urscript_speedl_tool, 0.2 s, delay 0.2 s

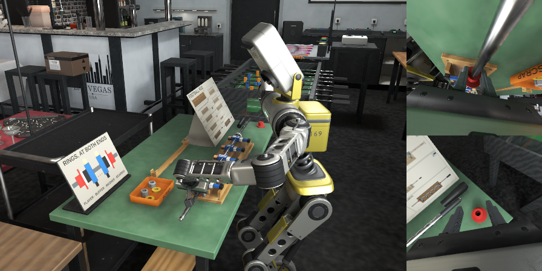R 338 657 1953, -47 69 55, 78 3 63, 53. L -19 694 1142, 21 77 61, -94 0 33, 26. Base. Camera 740, 0 38 93, 100 0 0

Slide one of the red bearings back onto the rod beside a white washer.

speedl(in_tool([0.000, 0.000, 0.000, 0.00, 0.00, 0.00]), a=5) # right
rq_move(133) # right
speedl(in_tool([0.000, 0.000, 0.000, 0.00, 0.00, 0.00]), a=5) # left
rq_move(255) # left
set_base([0.000, 0.000, 0.00])
